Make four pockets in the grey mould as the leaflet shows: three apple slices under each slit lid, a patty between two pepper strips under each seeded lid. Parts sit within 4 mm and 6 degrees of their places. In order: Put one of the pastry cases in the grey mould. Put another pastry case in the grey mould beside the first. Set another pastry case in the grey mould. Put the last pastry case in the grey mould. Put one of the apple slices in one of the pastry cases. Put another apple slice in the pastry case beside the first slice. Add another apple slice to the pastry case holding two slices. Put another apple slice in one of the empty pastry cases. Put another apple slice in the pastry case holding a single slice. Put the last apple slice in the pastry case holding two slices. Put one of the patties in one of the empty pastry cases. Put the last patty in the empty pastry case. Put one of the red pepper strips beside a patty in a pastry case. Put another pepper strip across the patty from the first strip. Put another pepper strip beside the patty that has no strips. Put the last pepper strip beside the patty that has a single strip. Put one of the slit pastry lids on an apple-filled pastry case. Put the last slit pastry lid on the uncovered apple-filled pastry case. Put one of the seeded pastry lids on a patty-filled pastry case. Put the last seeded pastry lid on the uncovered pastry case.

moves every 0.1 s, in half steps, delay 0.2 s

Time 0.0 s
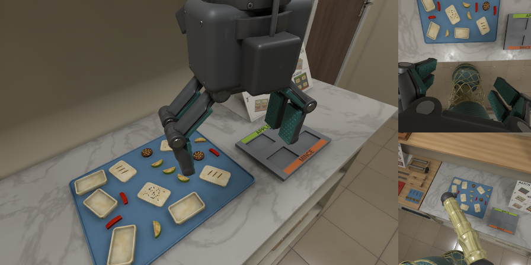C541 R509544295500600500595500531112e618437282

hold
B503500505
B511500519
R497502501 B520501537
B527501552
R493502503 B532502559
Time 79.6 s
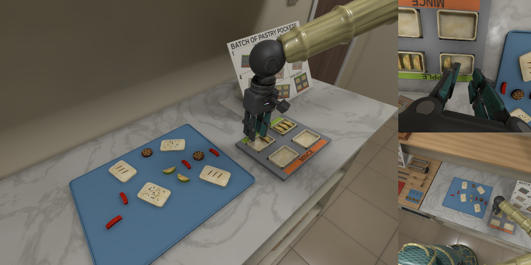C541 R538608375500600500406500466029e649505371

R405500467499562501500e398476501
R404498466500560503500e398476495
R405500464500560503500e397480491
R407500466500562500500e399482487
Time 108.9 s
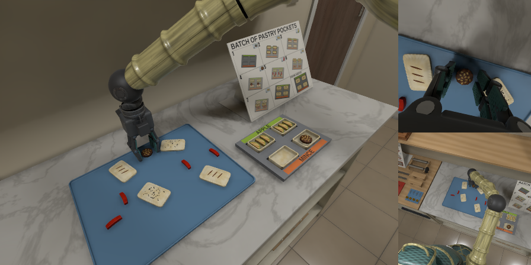C541 R451619371500600500580500560050e553500353

hold
R500500497
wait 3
R500500500500500500482
hold
hold
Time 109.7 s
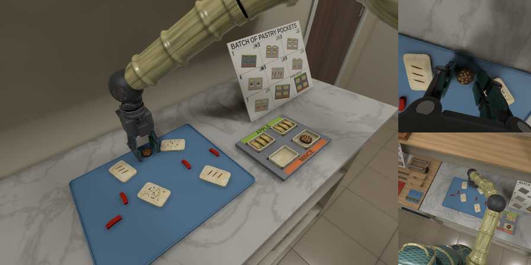C541 R451620371500600500580500560050e553500353

hold
R500488500
R500468500e508488500
R516452496500500500497e525472501
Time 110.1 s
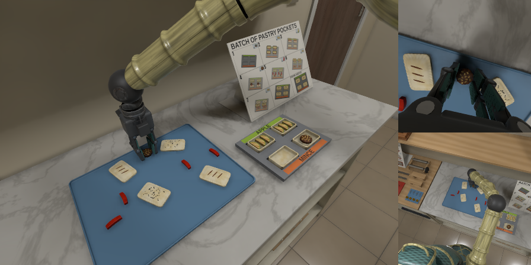C541 R451620371500600500580500560034e553500353

R543446494e547454504
R575454491e569442507
R605472488e586438511
R624488485e596442513
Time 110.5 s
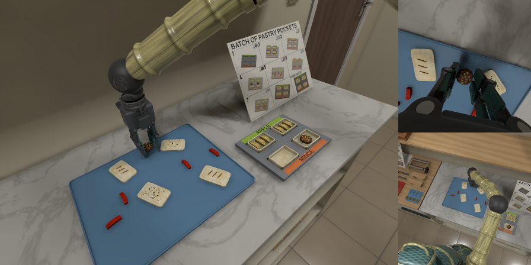C541 R455611371500600500580500560034e559494353

R630496485e599450510
R628498483e599456507
R628500483e599460505
R628500483e598462500
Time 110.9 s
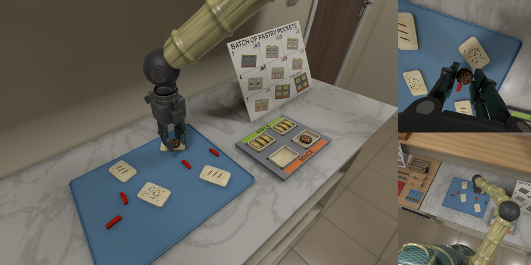C541 R480607368499600501580500560034e579481355

R631500484e599466499
R630500485e602470496
R630500485e604474492
R631502484e605478488
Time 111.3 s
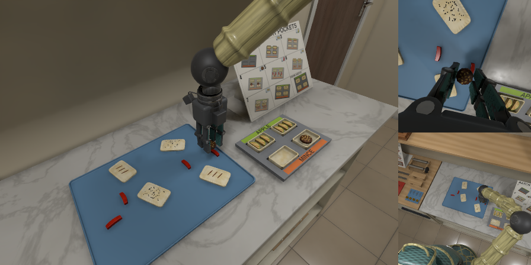C541 R507607364499600500580501560034e600472356

R630500485e605480485
R627502485e606486482
R622506486500500497500e603490482
R604512487e583498484
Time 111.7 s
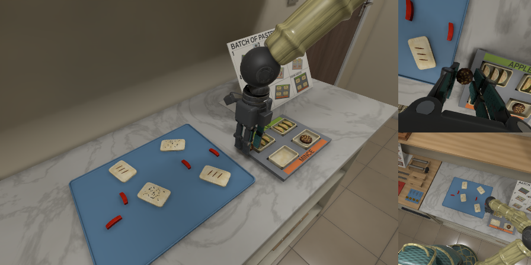C541 R535607361499600500580501560034e624467353

R575518491
R544518495
R517510498
hold
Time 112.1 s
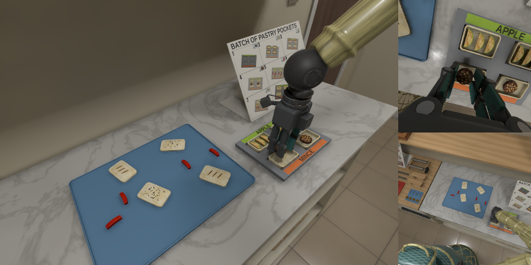C541 R557609358499600500580501560034e642466350

R500500500
hold
R500506500
R503518500
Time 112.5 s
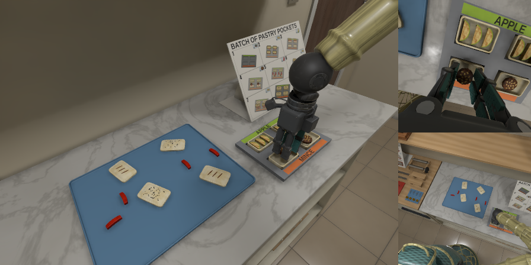C541 R560611358500600500580500560034e643466350

R503522500
R501516501
R500508500
hold
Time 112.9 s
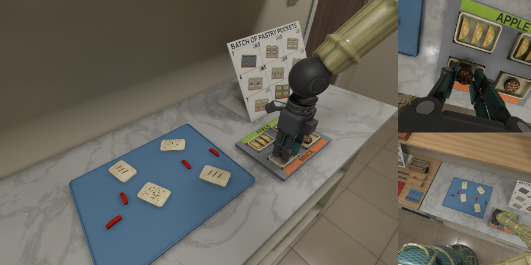C541 R560614358500600500580500560034e641467351

R499500499
hold
hold
R500500500500500500511
hold
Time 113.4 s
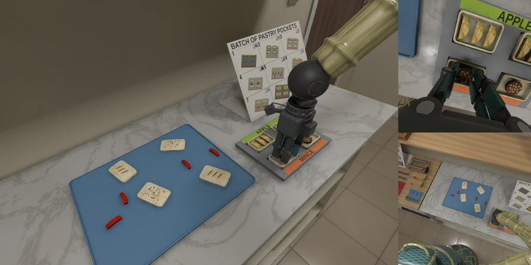C541 R560615358500600500580500560034e640467351

hold
hold
R499490499e510502499
R499476499
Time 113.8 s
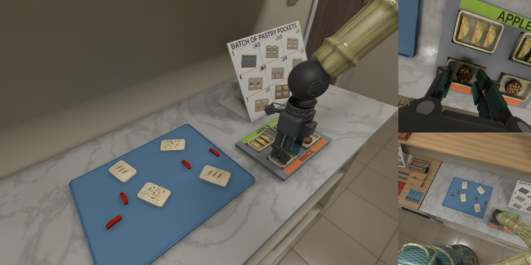C541 R560615358500600500580500560045e640467351

R486470502
R461472508500498500500
R433482512500496500500
R413490517500496500500e434510520
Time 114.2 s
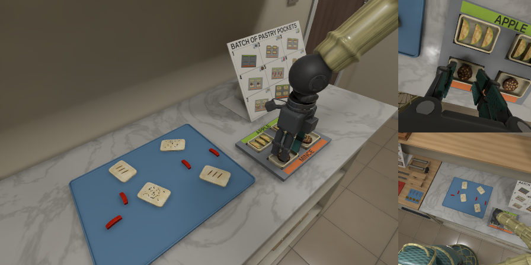C541 R559611358500600500580500560045e642466350

R404494519500494500500e427516523
R404498519500494500500e424518520
R404500520500494500500e423518519
R401500519e424520518
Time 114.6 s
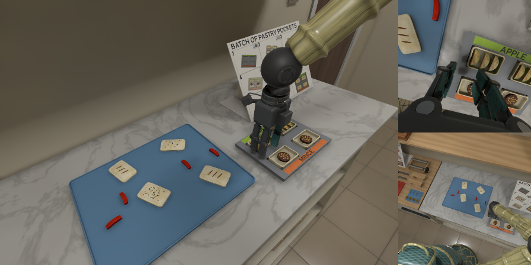C541 R542608362500600500578500562045e629468353

R404502520501496501500
R410506520501494501500
R424510515
R444516510500498503500
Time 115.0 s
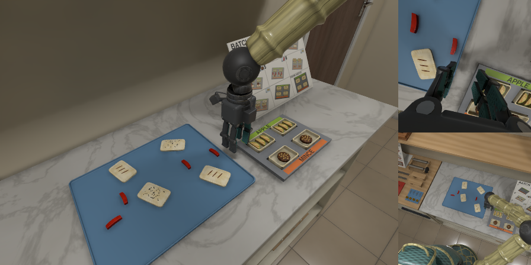C541 R521609366501600500576499565045e611472357

R467514508500498503500
R487506504e493512507
Re503504503
hold
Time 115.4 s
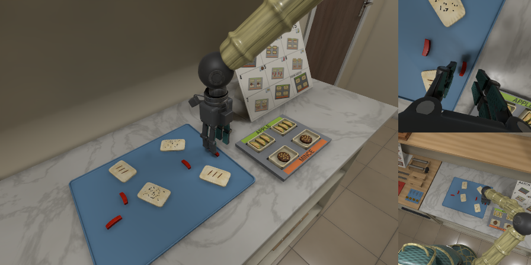C541 R508612369500600500574500567045e600477359

hold
R499518499500500500481
R497534497
R497534497
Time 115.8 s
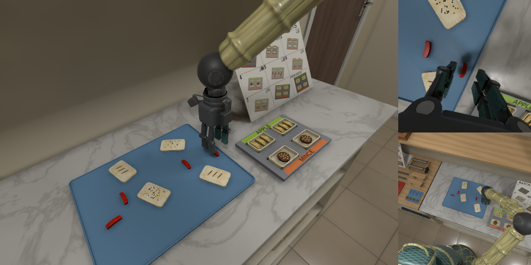C541 R508611369500600500574500567045e600477359

R497524497
R500514497e496508504
R501508499e498508504
Re500504503
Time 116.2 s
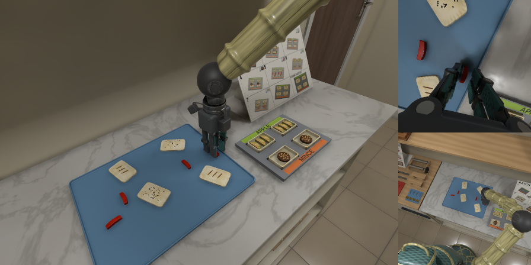C541 R507618368500600500574500567026e597480360

hold
hold
hold
R500500500500500500485
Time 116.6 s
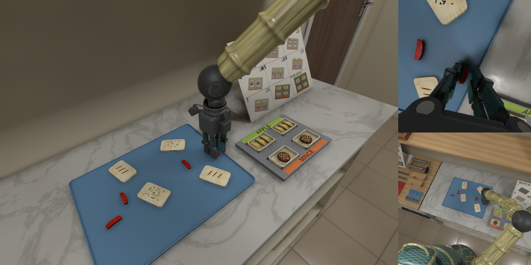C541 R508619368500600500574500567026e597480361

hold
hold
hold
R499496499500500500497
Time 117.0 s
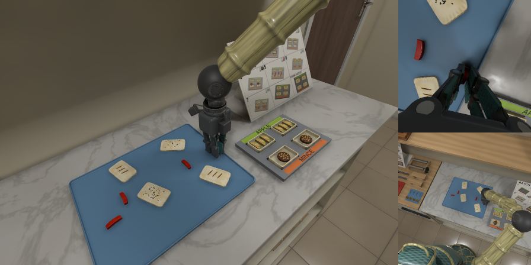C541 R508619368500600500574500567013e597480361

R499478499
R504458499
R524450503e543476491
R549452507500502500500e566474492
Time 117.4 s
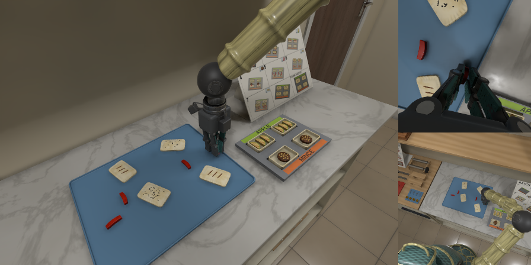C541 R508616368500600500574500567013e597479360

R580466514e585478493
R601480516500504500500e597482493
R611492515e602488493
R612498517500504497500e602494493
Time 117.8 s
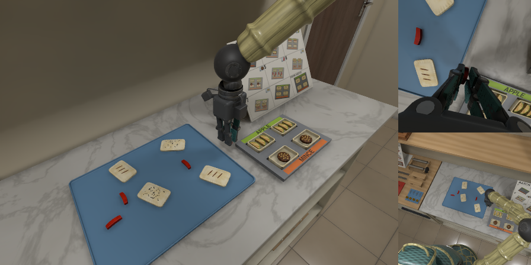C541 R521607370499600500575500566013e611474358

R612500517500504497500e602498491
R612500517500504497500e605500485
R614500518500504500500e604504481
R612500517499504499500e606508477
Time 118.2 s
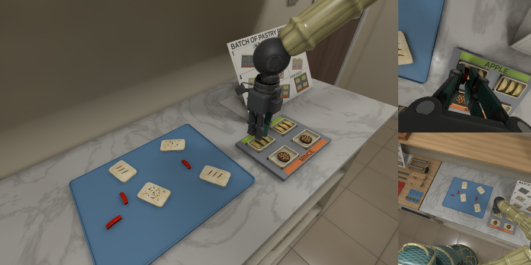C541 R545607374499600500577500564013e634472356

R612500517500504497500e606512474
R612502517e605516470
R610506517500504497500e601518468
R601510516500504497500e589520470
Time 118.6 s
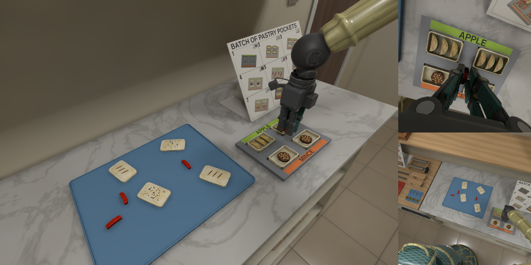C541 R569607378499600500579501562013e658474351

R577516514e563518478
R551520508500502497500e536514489
R525514504
hold
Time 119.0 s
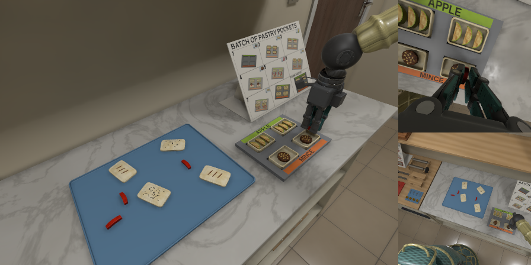C541 R588609381499600500580501560013e677479345

R500500500501500499500
hold
hold
R497510500
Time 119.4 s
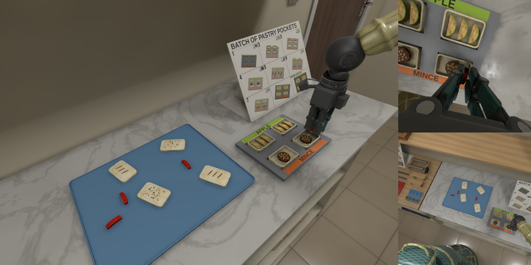C541 R591611381500600500580500560013e680480345

R497520500
R497520500
R500514500
hold
